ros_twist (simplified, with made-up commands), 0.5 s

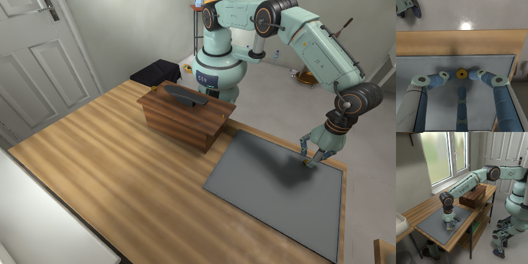R 339 595 47, 0 0 -100, 50 86 0, 33, tips 0 -25 146, 20 12 146, -21 12 145. Base. Camera 864 450 561, -59 -36 -72, -54 84 1

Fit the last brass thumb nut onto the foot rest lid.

twist: {linear: {x: -0.001, y: 0.001, z: -0.044}, angular: {x: 0.00, y: 0.00, z: 0.02}}
gripper: {position: 0.036}
thumb: {thumb_x: 0.000, thumb_y: -0.002, thumb_z: 0.002}
index: {index_x: 0.009, index_y: 0.004, index_z: 0.003}
middle: {middle_x: -0.007, middle_y: 0.003, middle_z: 0.002}
cmd_vel: {linear: {x: 0.000, y: 0.000}, angular: {z: 0.000}}
